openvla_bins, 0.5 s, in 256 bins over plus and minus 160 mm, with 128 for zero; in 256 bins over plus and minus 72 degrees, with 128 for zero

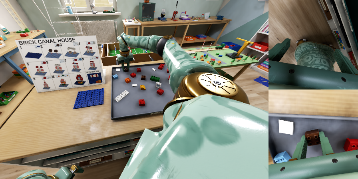R -67 -164 720, -1 70 72, 91 -30 30, 30. L -281 415 383, 0 70 72, 53 -61 59, 110. Base. Head -58 46. Camera 1228, 0 -69 -72

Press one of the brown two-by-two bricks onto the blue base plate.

97 152 63 128 105 104 45 128 128 128 128 128 128 255 128 128 128 128 128
